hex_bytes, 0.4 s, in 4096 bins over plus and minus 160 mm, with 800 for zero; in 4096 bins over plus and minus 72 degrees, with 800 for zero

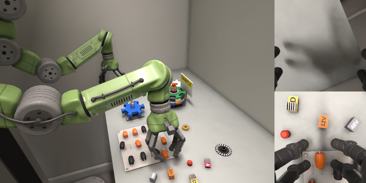R 46 468 389, 6 97 -24, -97 0 -23, 32, tips 18 -24 146, 18 24 146, -18 24 146, -18 -24 146. L -186 466 899, 0 100 -1, -96 0 27, 123, tips 18 70 147, 18 -69 147, -18 -69 147, -18 69 147. Base. Camera 513, -5 51 86, 99 10 0

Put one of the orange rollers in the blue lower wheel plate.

7D27ED8BC800800800E1B80085680080078D7EF80078D7EF8008737EF80080080080080080007C800800800800800800800800800800800800800800800
